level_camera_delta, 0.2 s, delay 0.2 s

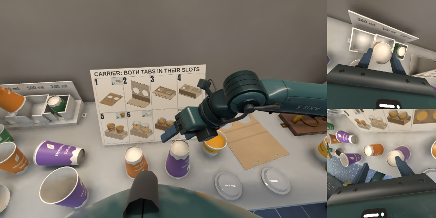R 39 356 240, -51 85 12, 82 44 38, 76. L -604 332 408, 14 80 59, 97 -22 7, 51. Base. Head -6 46. Camera 558, 0 72 70, 100 0 0

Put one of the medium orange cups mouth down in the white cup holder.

R515517494509484468500 L448515517501497523499
